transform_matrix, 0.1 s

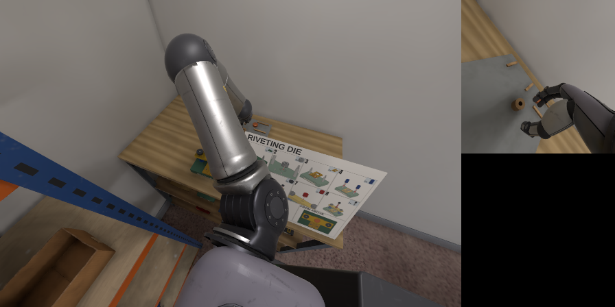R 231 -590 113, 1 0 -100, 5 -100 0, 40, tips 12 13 104, 20 65 105, 5 66 105, -9 34 56. Base. Head -67 55. Camera 78 -69 650, 22 -52 -82, -92 -39 0
matrix: 0.999 0.053 0.005 0.231 0.053 -0.999 0.002 -0.590 0.005 -0.002 -1.000 0.113; gripper: 0.040; thumb: 0.012 0.013 0.104; index: 0.020 0.065 0.105; middle: 0.005 0.066 0.105; ring: -0.009 0.034 0.056
base: 0.000 0.000 0.000
head: -1.173 0.965

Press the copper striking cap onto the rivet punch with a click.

matrix: 0.970 0.243 0.004 0.223 0.243 -0.970 0.004 -0.616 0.005 -0.003 -1.000 0.108
